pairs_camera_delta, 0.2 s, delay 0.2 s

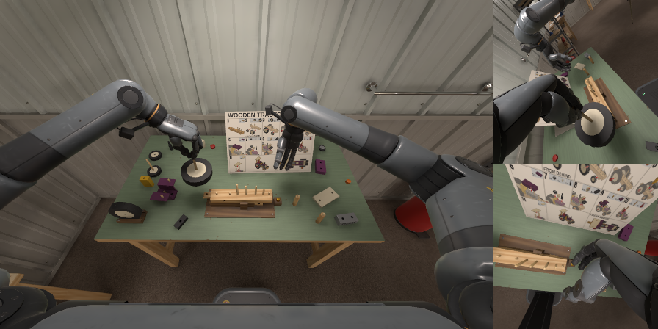R 112 0 620, -33 94 11, 30 0 95, 50, tips 17 13 124, 27 80 125, 6 80 125, -16 80 121. L -180 -33 559, -1 65 76, -99 8 -7, 0, tips 17 -41 123, 24 -54 125, 6 -51 123, -14 -43 57. Base. Head 0 50. Camera 1528, 0 -64 -77

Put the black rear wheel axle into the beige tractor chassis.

R: position x=-62 y=-1 z=+0 rotation rx=-11.2 ry=+1.1 rz=+12.8 grip=-1 thumb thumb_x=+0 thumb_y=+0 thumb_z=+0 index index_x=+0 index_y=+0 index_z=+0 middle middle_x=+0 middle_y=+0 middle_z=+0 ring ring_x=+0 ring_y=+0 ring_z=+0 | L: position x=+20 y=+5 z=-43 rotation rx=-0.3 ry=+4.5 rz=+4.9 thumb thumb_x=+1 thumb_y=-8 thumb_z=-2 index index_x=-1 index_y=+6 index_z=-2 middle middle_x=+0 middle_y=+1 middle_z=-1 ring ring_x=+0 ring_y=+1 ring_z=+0 | base forward=+0 left=+0 turn_left=+0.0
